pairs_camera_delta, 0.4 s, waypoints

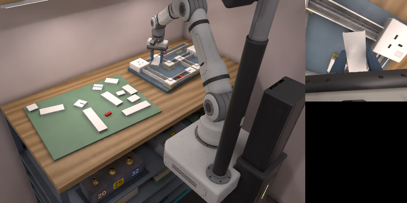R 23 -239 1582, -4 80 60, -97 -18 18, 42. Base. Camera 1744, 4 -79 -61

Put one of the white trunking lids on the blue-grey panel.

position x=+119 y=-56 z=+81 rotation rx=-0.1 ry=+14.3 rz=+10.6 grip=-10
